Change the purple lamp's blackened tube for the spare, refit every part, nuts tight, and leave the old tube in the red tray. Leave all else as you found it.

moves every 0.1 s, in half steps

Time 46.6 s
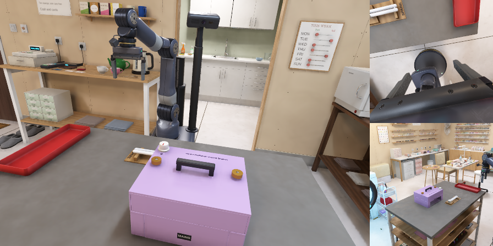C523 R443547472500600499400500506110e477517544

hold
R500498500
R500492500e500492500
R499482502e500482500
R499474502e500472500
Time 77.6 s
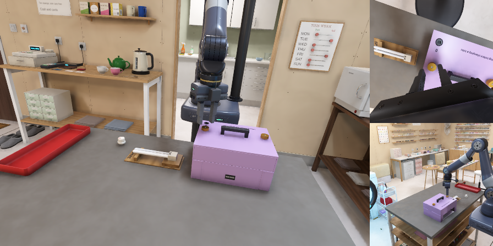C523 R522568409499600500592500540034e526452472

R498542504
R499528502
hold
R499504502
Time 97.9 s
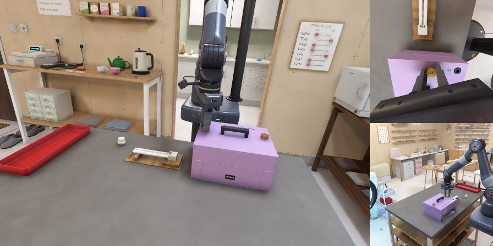C523 R522573409500600500471500596025e526454468

R498500504500380500500
R498500504500380500500
R498500504500382500500
R497500505502380501500
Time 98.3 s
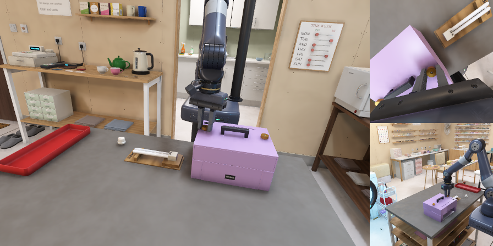C523 R522573409500600499412500548025e526454468

R497500505502382501500
R497500505503380499500
R496500504502380501500
R496500504500380500500
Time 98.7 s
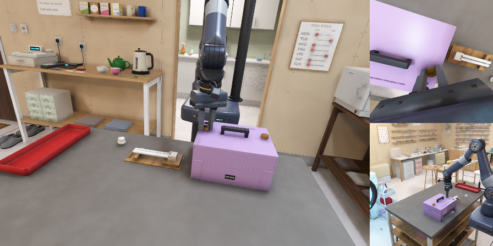C523 R522573409500600500412500453025e526454468

R496500504500380500500
R496500504500382500500
R494500504502380501500
R494500504502380501500
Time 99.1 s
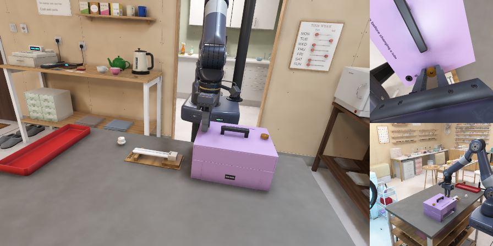C523 R523572409501600500481500402025e526454468

R494500504500380500500
R495500502500380500500
R495500502499380502500
R495500502499390502500
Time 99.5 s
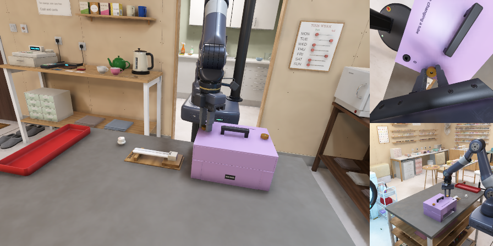C523 R522572410500600500556500417025e526454468

R495500502500430500500
hold
R496500500500496500500
hold
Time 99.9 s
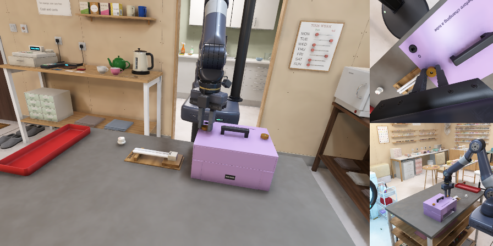C523 R522572410500600500585500448025e526454468

hold
R496498500
R496496500
R496492500
R496488500
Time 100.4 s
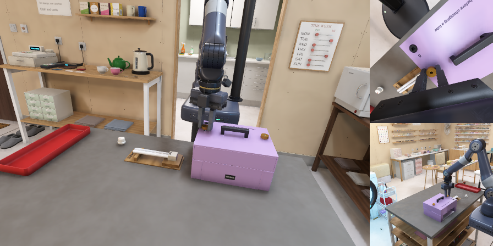C523 R522572410501600500585500448025e526453468

R496488500
hold
hold
hold
R496480500
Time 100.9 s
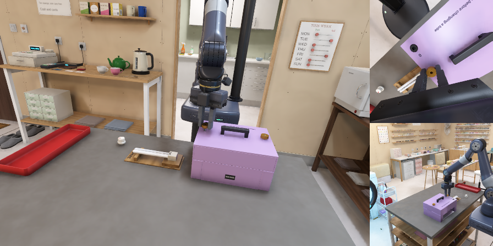C523 R522571410501600501585500448025e526453469

R498464499499504502500
R510458489499520502500
R526464475500540500500
R544468457500564500500
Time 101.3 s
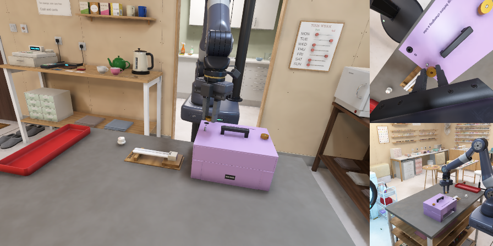C523 R526562406500600500573500431025e527452472

R557474446500582500500
R567480440500594500500
R567486438498600499500
R567494438497600501500
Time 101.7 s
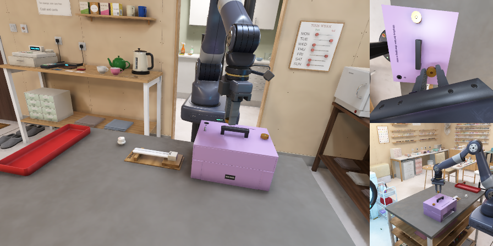C523 R540558393500600500511500401025e532455465

R567500438500600500500
R568508436500600500500
R567514438498600499500
R567522438498600499500
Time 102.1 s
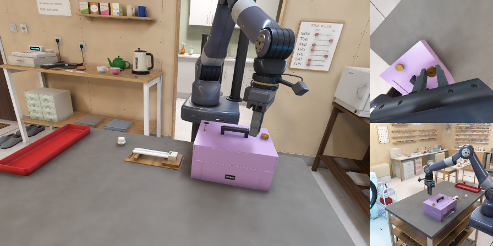C523 R553560380500600500449500414025e539463453

R567532438498600499500
R564544440497596501500
R562554444498592499500
R554568451498582499500
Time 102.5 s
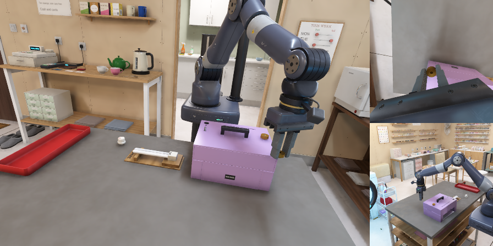C523 R570571366500600500403500476025e547476441

R545580456498570499500
R535588466498554499500
R525592477498542499500
R513588487498526499500
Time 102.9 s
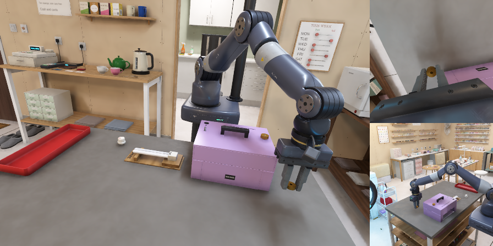C523 R577591359500600500401500513025e553492431

R507578495498514499500
R503560499500506500500
R499538502
R499516502
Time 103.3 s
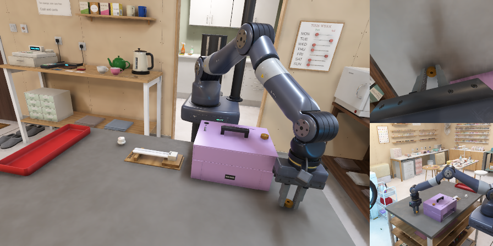C523 R578602358500600500402500517025e554500427

hold
hold
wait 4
R496496503
hold
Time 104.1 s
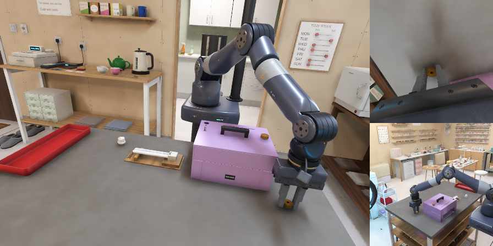C523 R577602358500600500402500517025e554500427

hold
R499498502
hold
R499500502
R499502502
R499504502
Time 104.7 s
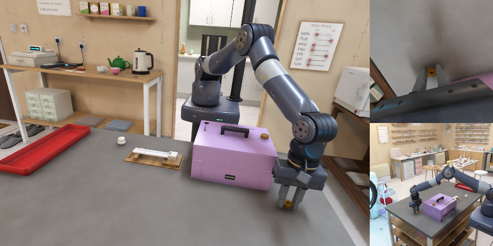C523 R577603358500600500402500517025e554501427

R499504502
R499504502
R498504504
R498504504
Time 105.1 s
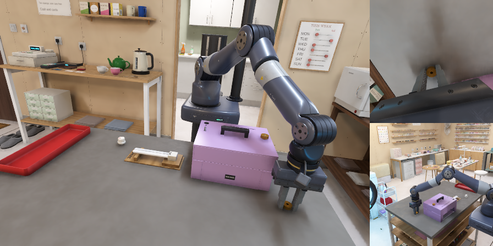C523 R578604358500600500402500517025e555501426

R498506504
R499498502
hold
hold
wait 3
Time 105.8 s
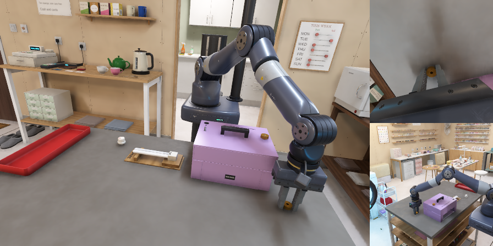C523 R578604358500600500402500517025e555501426

R498498504500500500510
hold
hold
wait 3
R499474502
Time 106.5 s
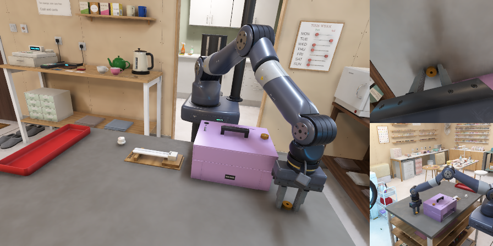C523 R578604358500600500402500517035e555501426

R499448502
R497418505498504499500
R497402510500510500500
R495390518500524500500
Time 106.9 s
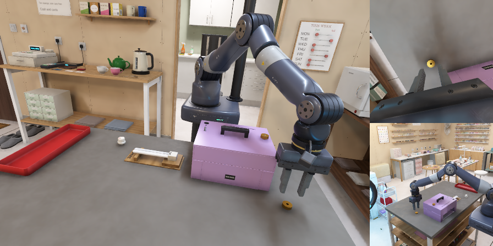C523 R577588359500600500402500521035e553492431

R494392529500538500500
R491402545500560500500
R488412559500582500500
R487438570500596500500
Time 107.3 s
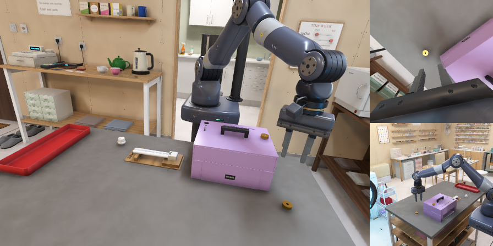C523 R576568367500600500420500560035e550476441

R487458574500604500500
R486478576502606501500
R483488577502608501500
R483498577500608500500
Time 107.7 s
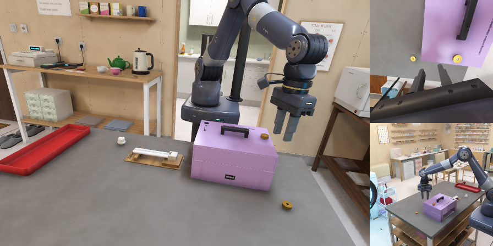C523 R573562383500600500486500599035e548464454

R485504573500604500500
R488504568500594500500
R488500559500582500500
R490490542500558500500
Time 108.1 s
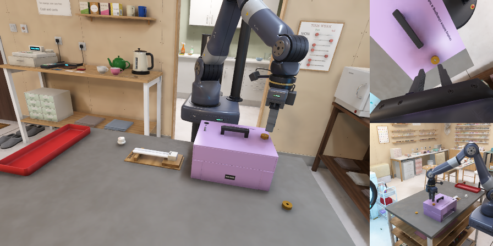C523 R570563398500600500553500585035e545457463

R495484524500536500500
R496488512500516500500
hold
hold
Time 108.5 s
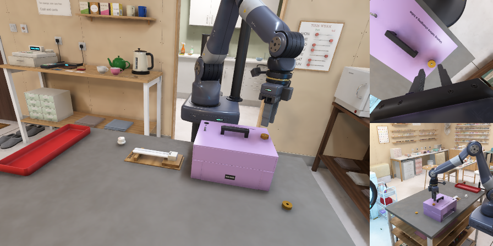C523 R570561401500600500566500575035e544456467

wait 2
R499498502
R499500502
R499514502
R499530502500502500500
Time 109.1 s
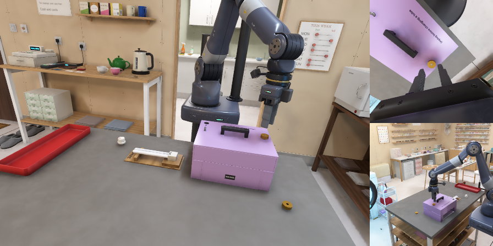C523 R570563401500600500566500575035e544456466

R501542503
R499546502500500500500
R499540502
R497526501
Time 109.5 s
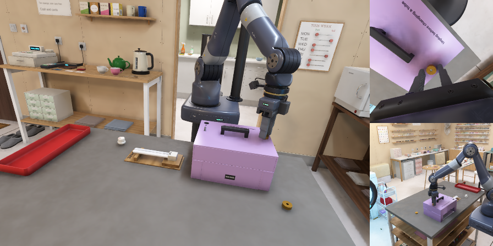C523 R570572401500600500566500575035e546459461

R499512502
hold
hold
R497498501500500500474
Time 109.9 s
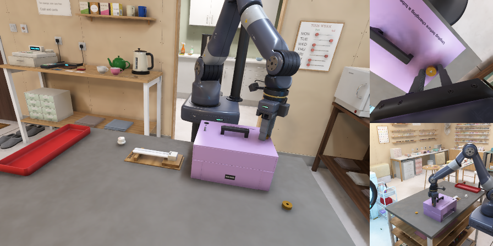C523 R570573401500600500566500575035e547459460

hold
hold
hold
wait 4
R497500501
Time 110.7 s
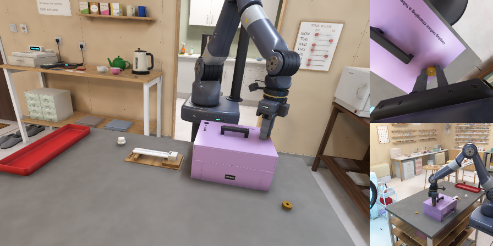C523 R570573401500600500566500575024e547460460

hold
hold
R497500501500452500500
R497500501500402500500
R497500501501380498500
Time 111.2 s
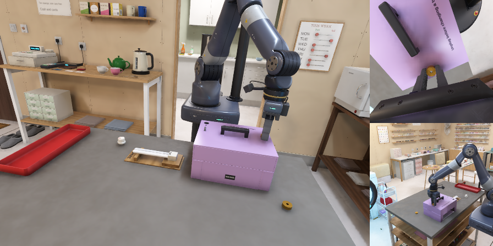C523 R570573401500600500526500597023e547460460

R497500501501382498500
R497500501501382498500
R497500501500382500500
R497500501500380500500
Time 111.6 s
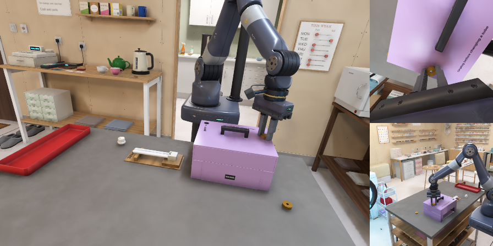C523 R570573401500600500441500581023e547459460

R497500501500382500500
R498500499500382500500
R498500499501382498500
R498500499501382498500
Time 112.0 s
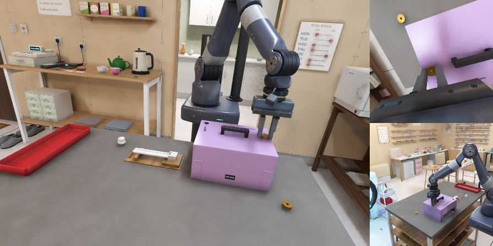C523 R570573401500600500400500506023e547459460

R498500499500380500500
R498500499500380500500
R498500499500380500500
R500500500500382500500
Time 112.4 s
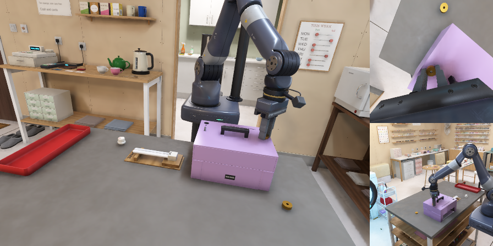C523 R570573401500600500432500426023e547459460

R500500500500380500500
R500500500501380498500
R500500500501380498500
R500500500501382498500
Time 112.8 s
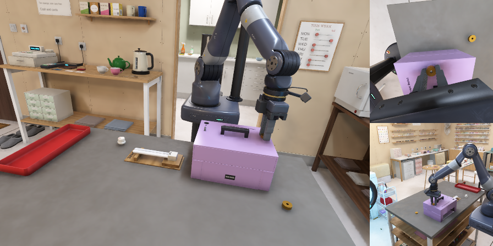C523 R570573401500600500504500400023e547459460

R500500500501382498500
R499500502501380498500
R499500502501380498500
R499500502501382498500
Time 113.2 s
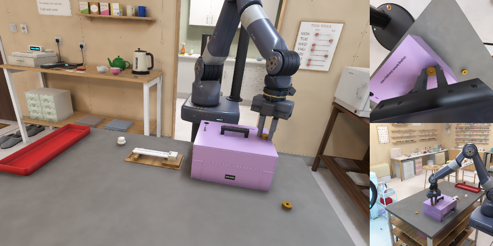C523 R570573401500600500586500448023e547459460

R499500502501388498500
R499500502500428500500
R499500502500474500510
R499500502500496500509
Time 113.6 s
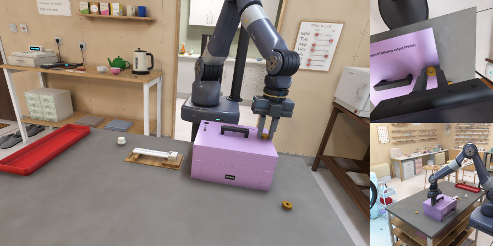C523 R570573401500600500599500489028e547459460

hold
hold
R497498501500508500500
R497498501500550500500
